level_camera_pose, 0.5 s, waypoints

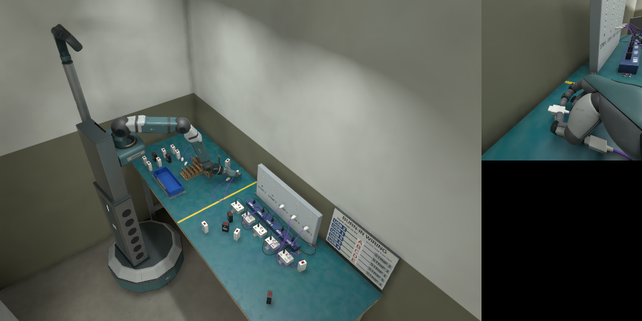R -6 1591 1742, 45 64 61, 80 0 -60, 4, tips 17 33 106, 20 59 109, 6 45 63. Base. Camera 1617, 1 65 76, 100 -1 0
R499898685545564561580500440004t500500500i500500500m500500500 B500500500

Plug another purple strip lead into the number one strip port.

R498881685546564561580500440000t503514493i501484490
